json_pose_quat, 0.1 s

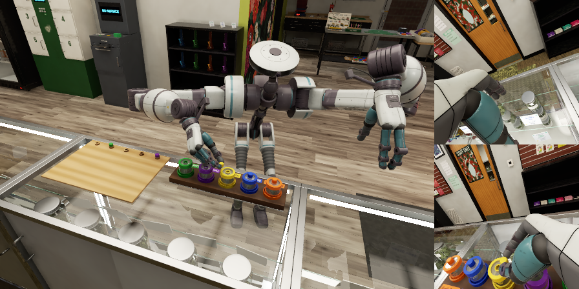R 705 -279 114, 25 71 -65, 94 -33 0, 3, tips 21 43 153, 24 75 155, 9 56 79. L 832 172 264, 0 0 -100, -100 0 0, 119, tips 21 14 152, 30 -130 154, 6 -130 154. Base. Camera 1462 -301 678, -84 2 -54, 1 100 2
{"right": {"position": [0.705, -0.279, 0.114], "rotation": [0.241, -0.743, -0.524, -0.340], "gripper": 0.003, "thumb": [0.021, 0.043, 0.153], "index": [0.024, 0.075, 0.155], "middle": [0.009, 0.056, 0.079]}, "left": {"position": [0.832, 0.172, 0.264], "rotation": [0.000, 0.707, -0.707, 0.000], "gripper": 0.119, "thumb": [0.021, 0.014, 0.152], "index": [0.030, -0.130, 0.154], "middle": [0.006, -0.130, 0.154]}, "base": [0.000, 0.000, 0.000]}

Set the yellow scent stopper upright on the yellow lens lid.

{"right": {"position": [0.707, -0.276, 0.114], "gripper": 0.000, "thumb": [0.022, 0.049, 0.152], "index": [0.025, 0.069, 0.153], "middle": [0.009, 0.055, 0.079]}}
